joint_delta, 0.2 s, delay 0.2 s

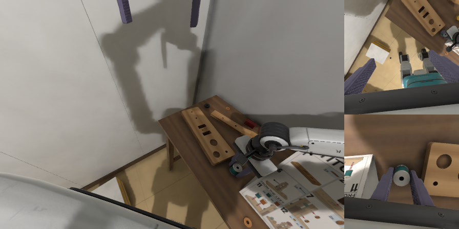R joints 98 43 -126 115 -97 61 129, 385 -200 25, 0 0 -100, 84 55 -1, 38. L joints 153 13 -126 65 -30 106 -140, 423 123 519, 0 0 -100, 0 -100 0, 128. Torso joints 386. Base. Head 15 47. Camera 147 21 555, 66 18 -73, 26 -97 0

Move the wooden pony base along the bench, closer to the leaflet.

R501501501501501501500529 B500500500 E500500
